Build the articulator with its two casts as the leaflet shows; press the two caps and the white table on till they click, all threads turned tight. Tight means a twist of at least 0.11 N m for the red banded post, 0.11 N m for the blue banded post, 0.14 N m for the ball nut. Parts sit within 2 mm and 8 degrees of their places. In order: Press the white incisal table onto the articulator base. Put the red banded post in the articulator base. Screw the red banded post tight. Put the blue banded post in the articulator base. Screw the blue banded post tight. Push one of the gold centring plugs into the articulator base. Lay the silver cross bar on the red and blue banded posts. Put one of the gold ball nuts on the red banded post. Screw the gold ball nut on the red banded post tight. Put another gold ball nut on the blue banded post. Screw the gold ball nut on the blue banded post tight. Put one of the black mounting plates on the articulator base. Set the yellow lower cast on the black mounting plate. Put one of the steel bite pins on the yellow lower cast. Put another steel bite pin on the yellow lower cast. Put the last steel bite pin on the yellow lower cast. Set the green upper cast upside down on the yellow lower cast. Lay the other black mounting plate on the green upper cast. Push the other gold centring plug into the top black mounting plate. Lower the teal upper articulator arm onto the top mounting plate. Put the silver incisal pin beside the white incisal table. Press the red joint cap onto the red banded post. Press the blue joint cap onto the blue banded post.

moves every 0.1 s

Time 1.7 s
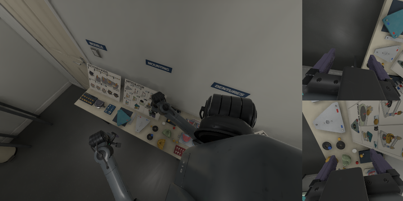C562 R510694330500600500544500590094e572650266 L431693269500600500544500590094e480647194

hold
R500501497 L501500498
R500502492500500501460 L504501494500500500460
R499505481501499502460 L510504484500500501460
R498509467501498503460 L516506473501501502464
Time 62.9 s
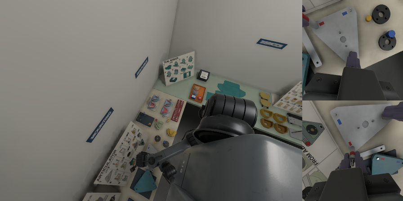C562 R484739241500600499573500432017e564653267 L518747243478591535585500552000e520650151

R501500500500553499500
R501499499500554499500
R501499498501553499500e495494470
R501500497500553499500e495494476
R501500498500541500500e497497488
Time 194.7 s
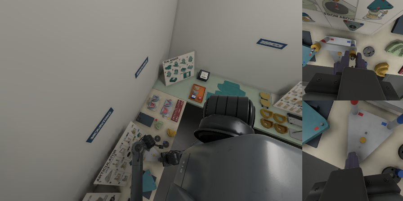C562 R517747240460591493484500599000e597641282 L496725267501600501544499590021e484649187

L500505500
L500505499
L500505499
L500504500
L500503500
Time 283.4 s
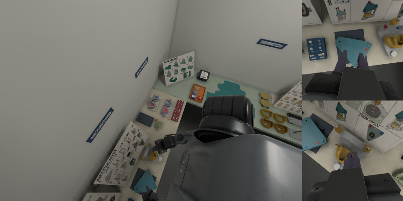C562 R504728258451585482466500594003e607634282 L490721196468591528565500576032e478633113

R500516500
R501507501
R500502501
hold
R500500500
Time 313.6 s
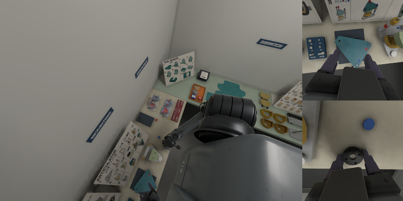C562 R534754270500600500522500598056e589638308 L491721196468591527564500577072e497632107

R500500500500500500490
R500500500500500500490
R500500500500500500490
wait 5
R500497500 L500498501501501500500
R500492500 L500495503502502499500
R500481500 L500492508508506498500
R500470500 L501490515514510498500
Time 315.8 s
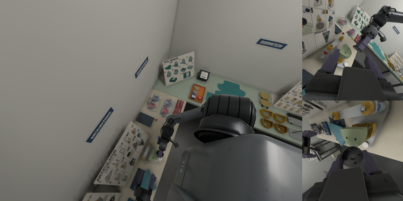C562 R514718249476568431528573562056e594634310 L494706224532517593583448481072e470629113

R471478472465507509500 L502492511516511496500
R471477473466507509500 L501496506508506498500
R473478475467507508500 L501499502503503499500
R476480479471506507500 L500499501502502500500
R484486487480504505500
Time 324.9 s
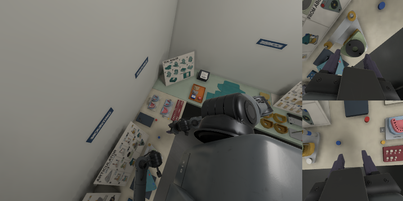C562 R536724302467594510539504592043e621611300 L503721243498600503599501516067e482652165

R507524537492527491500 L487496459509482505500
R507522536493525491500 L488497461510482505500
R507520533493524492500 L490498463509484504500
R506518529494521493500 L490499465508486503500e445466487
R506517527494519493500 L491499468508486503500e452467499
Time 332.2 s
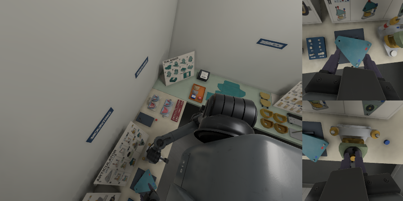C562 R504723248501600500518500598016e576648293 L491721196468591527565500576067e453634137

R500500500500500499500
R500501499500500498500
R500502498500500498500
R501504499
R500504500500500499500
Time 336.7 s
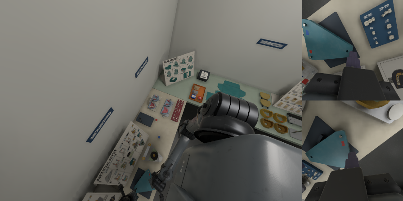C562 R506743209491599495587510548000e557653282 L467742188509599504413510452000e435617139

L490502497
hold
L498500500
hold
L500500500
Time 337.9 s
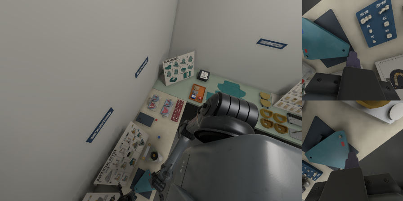C562 R506744209491599495587510548000e556653281 L466744188509599505413510453000e436618139

R501511500 L501511500
R501511500 L501512500499500500500
R500510500 L501511500
R499509500 L500509501
R498505498 L501505500
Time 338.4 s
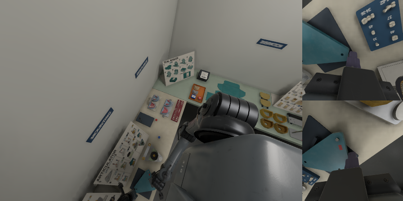C562 R506750209491599495587510548000e555653279 L466750188509599504413510453000e437621142

R498502499 L502502501
R497501499 L503501502
R496501498 L504500502
R496500498 L504500502
R495500498
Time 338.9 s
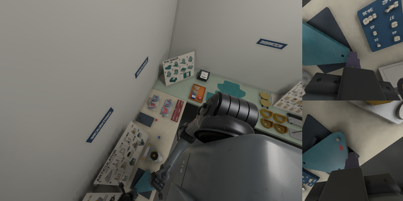C562 R505751209492600495587509548000e555654278 L467751188508600503413509452000e438622143

hold
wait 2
R495498498 L504498502
R495495498 L504496503
R495489497 L504490503501501499500
R495482497 L505483502
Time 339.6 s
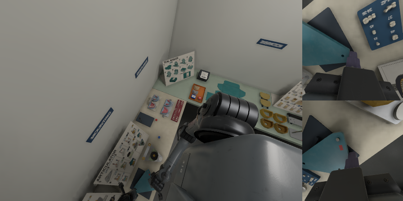C562 R505748209493600496587509548000e555653278 L467748188508600503412508453000e437621142

R495476497 L505477502
R495471497 L505472502
R495467497 L504469503
R495466497 L505468502
R495466498 L505467503
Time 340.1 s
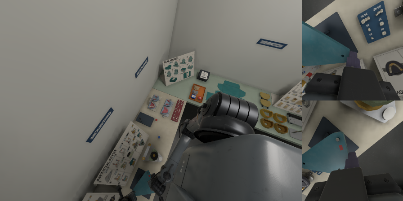C562 R505732209493600496587508548000e558653283 L467732188507600503412508452000e434613135

R495466498 L505467503501500498500
R495467500499499502500 L506469503501499498500
R496471503499497502500 L507473505501498498500
R496480512499493502500 L511482508501494498500
R497489520499489502500 L514490511501489498500
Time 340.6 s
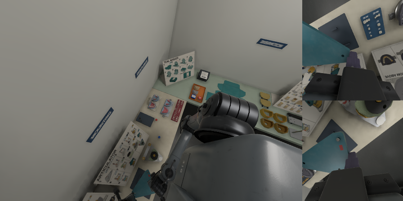C562 R505719214492600496583509555000e559652289 L469719190507600504416508446000e432607131

R497495524499487501500 L518495514501487498500e500506507
R496497525498486501500 L518498515501486499500
R495497525498485502500 L518499515502486499500
R495497525499485502500 L518499515502485498500
R493497523499485502500 L517498515501485498500
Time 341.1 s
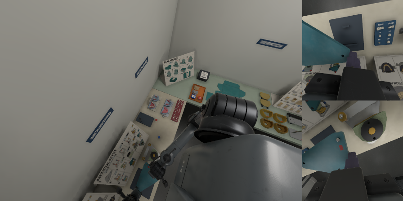C562 R504719229494600494566509575000e571649294 L475718197506600506434508425000e432612136

R492497522499485502500e515497498 L517498516501486499500
R492498521499485502500e513497495 L517498517502485499500
R492498520498485502500e513498491 L517499517502485499500
R491497518498485502500 L516499516502485499500
R491497518499485501500 L516498517502485499500
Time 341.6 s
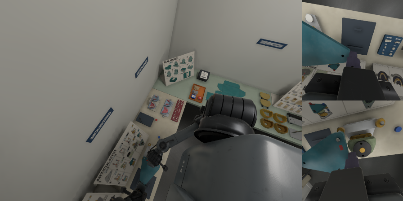C562 R501718243496600492542509591000e579648290 L482718203503600507458508410000e435619140

R491497516499485501500 L516498516502485499500
R491498515498485501500 L515498517502486499500
R491499514498485501500 L515498517502485499500
R490499512499485501500 L514498517502485499500
R490498511499485501500 L514498517502485500500
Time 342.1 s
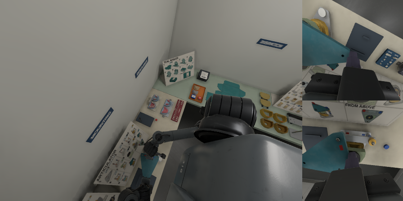C562 R496718253499600491514509599000e579649281 L490718210501600508485508402000e440627145

R490498510498485501500 L514498517502485500500e511513512
R492499508498485501500 L514498517502485499500
R491499507499485501500 L513498517502485500500
R491498506499485501500 L513498517502485500500
R492499505499485500500 L513498517502485500500
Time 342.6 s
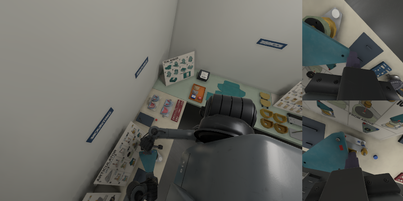C562 R493718259501600491486509599000e575651273 L499719215498600508514509401000e450636149

R491499503498485500500 L512498517501485500500
R492499503498485501500 L512497517501485500500
R493499501499485501500 L512498517502485501500
R494499500499485500500 L512498517502485501500
R493499499499485500500 L511497516502485501500
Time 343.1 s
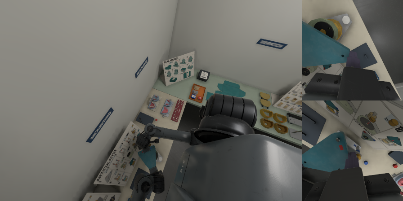C562 R488718262503600492459509591000e567652268 L507719222496600507541508409000e463644152

R494500498499484500500e492500489 L511497516502485501500
R496500497499484500500e495499490 L511498517502485501500
R497500496498485500500e495499491 L511498516502485501500
R497500495499485500500e495498494 L510497516502484501500
R498500494499485499500e495500494 L509497516501484501500
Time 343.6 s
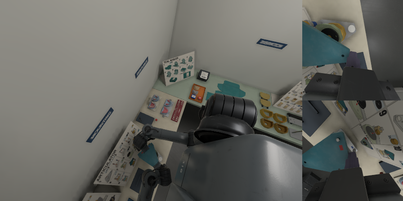C562 R485718262505600493435509575000e563652266 L514719228493600506565509424000e477650155

R500500493499485499500e494500493 L510498515501485501500
R500500493499485500500e496500494 L509498515502485501500
R500500492499484500500e499500495 L508498516502485502500
R502500491499484499500e499499495 L509498515501485501500
R505501491499485499500e500499497 L509499514501485501500
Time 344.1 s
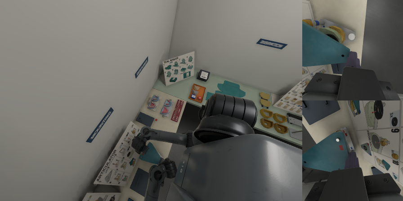C562 R485718259507600494416509554000e561653265 L522719235492600504583509446000e487652159

R505502492499487499500e502499500 L507500513501486502500
R505505493499490499500e502500504 L504503511501490502500
R505508494499493499500e500501507 L501506508501494501500
R503507496 L497505505501497501500
R503504497 L495503503
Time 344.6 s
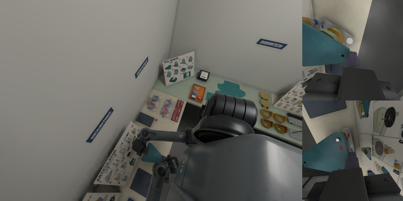C562 R485720257507600495410508542000e561653270 L525721238491600503590509457000e488653164

hold
R504502498
hold
hold
hold
R503500497500499499500 L495500503501499502500
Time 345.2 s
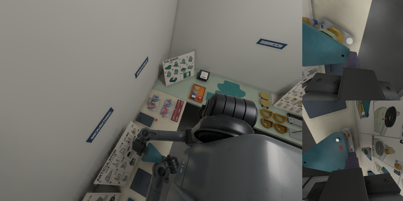C562 R485721257507600495410508542000e561653271 L525722238491600503590509457000e487653164

R503500498500499500500 L495500503502499503500
R503499498501499501500 L495501502503500504500
R504498498502499502500 L496502502503500505500
R504498498503500502500 L496503502503500505500
R504499499503500502500 L496504502503500505500
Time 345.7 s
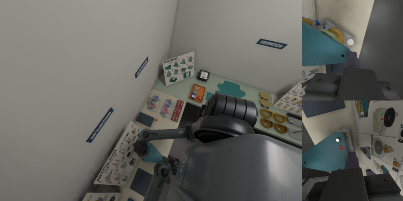C562 R485720258502600500409502542000e561653278 L524723239486599507589516457000e480651169

R503500498502500502500 L495504502503499504500
R504501498 L495504502502500503500
R504503498500499500500 L495503502501500503500
R503503497 L495502502
R504504498 L495502503
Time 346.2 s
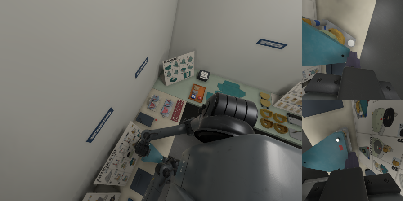C562 R486721257499600501409498542000e562652286 L525725238483598509589519458000e478650171

R504504498 L495502502
R504503498 L495502502
R503503498 L495501502
L495500503
hold
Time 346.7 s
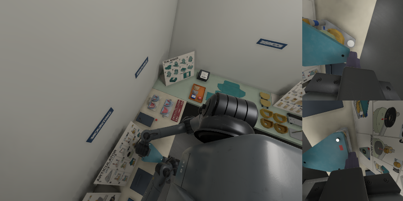C562 R486722257499600501409499542000e562652287 L525727238483598509589519458000e477650172

L496499503501499501500
hold
R503501498499499498500 L495499503
R503502498 L495498503500499501500
R503503498498499497500 L495498502500499499500
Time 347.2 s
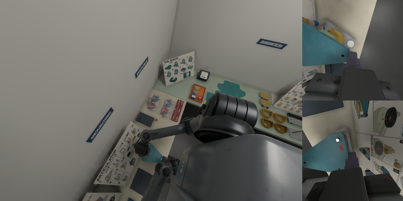C562 R486722257500600501409500541000e562652286 L526726239485598508590517459000e478650172

R503503499498499496500 L495498502499500499500
R503504498498500496500 L495497501499500499500
R504504498498500495500 L496497502499500498500
R503504498498500495500 L496497503499500498500
R503504497498499496500 L495498502499499499500
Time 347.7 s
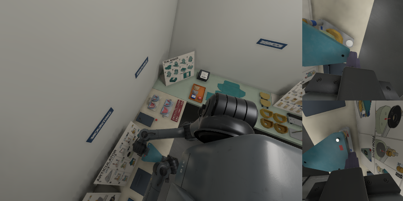C562 R486724257506600498409507541000e560653279 L525725239490599506590511459000e481651169

R503504498 L495499502500499500500
R503503498499500498500 L495500501500500500500
R503502498 L495500502
hold
L495500502
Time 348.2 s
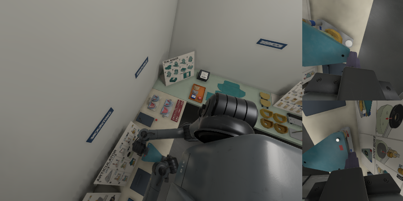C562 R486725257508600497409508541000e559653278 L525726239492600505590509458000e482652168

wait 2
R503502498 L496500501
R502502498 L497500501
R500501499 L499500500
R498499500 L501499499
R495496501 L504496497
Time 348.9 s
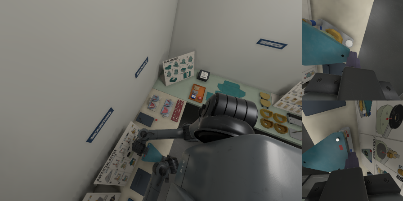C562 R485725257508600497409509541000e558653277 L526726239491599505591510459000e482651168

R494493502 L506492497
R495489503 L504489497
R497487502 L502487499
R498490500 L502490499
R500495500 L502494500
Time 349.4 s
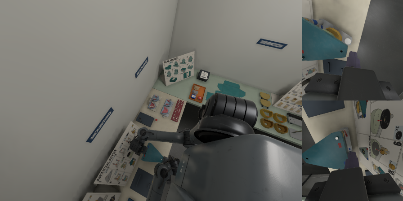C562 R483720258509600496409509541000e557653268 L528720238491599505590510459000e486652164

R500498501
hold
R499499500
hold
hold
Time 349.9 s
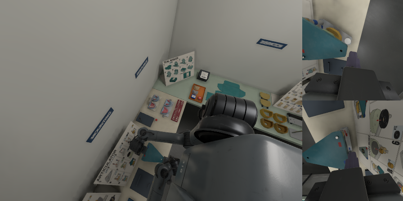C562 R483719258509600497409509541000e557653266 L528719238491599505590511459000e487652164

R501498501 L500497500
R502495503 L499494500
R505492512e509498487 L498489497501498500500
R510491522 L495485494502495500500
R517494533 L488487486504488500500
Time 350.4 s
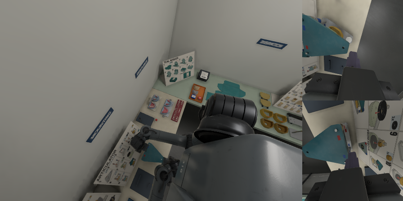C562 R485716264509600496409509541000e560652261 L527715237491599507592511462000e489653160

R519498541e514497493 L480493478507480500500
R519500545e511497496 L474500472510474500500
R517500543500501501500 L472503471510473500500
R509500526 L481503480506483500500
R504500508 L495502493e484492496
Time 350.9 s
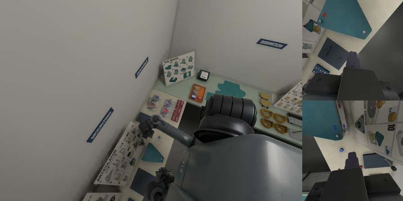C562 R494715284507600496409509541000e565651257 L515714223485598517599514503000e462644153

Le497498492
hold
L499500500500500500500
Le500499495
L500500500
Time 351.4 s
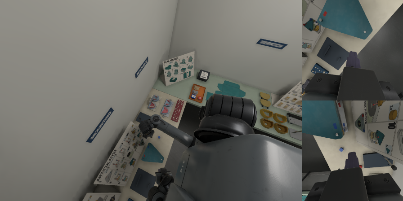C562 R494715285508600496409509542000e565651258 L515714224486598517599514504000e462643150

hold
Le502501499
hold
Le506503500
hold
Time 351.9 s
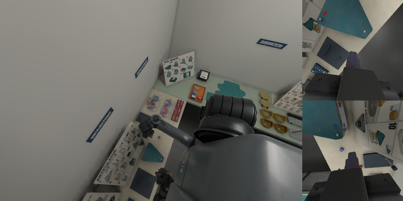C562 R493715285508600496410509542000e564651258 L513714224486598516599514503000e462644150

Le507504503
Le509505504
Le510505503
Le511506504
Le512506504
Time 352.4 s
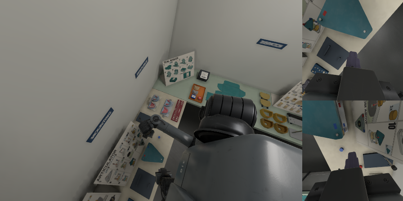C562 R494715284508600496409509542000e565651258 L515714223486598517599513504000e469646149

Le513506502
Re495501498
hold
R499500501500501500530e491500496 L498500500
R496501514498506502500e491501499 L490502489504491500500
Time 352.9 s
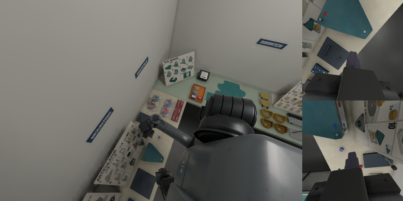C562 R494715285508600496410509542000e562651257 L515714223486598517599514504000e472648150

R491502531496512506500e491501502 L477504474508478500500
R484504541495518510500e483501503 L470504466510471499500
R476504544493523512500e473503506 L468505465512469500500
R471504544493525513500e469503512 L468505465512470500500
R470503545493526514500e474503522 L469505466511471500500
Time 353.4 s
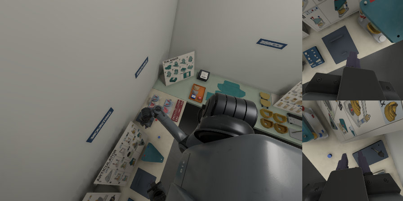C562 R483717306486598486430501571030e549652260 L498716207476594525584507554000e471640127

R473503542493524513500e482502524 L474508472509476500500e505482467
R476504538494521511500e488501521 L482511479507482500500e507486476
R484504527496515508500 L489510487504489500500
R492503514498508504500 L495507495
R497502505 L499504498
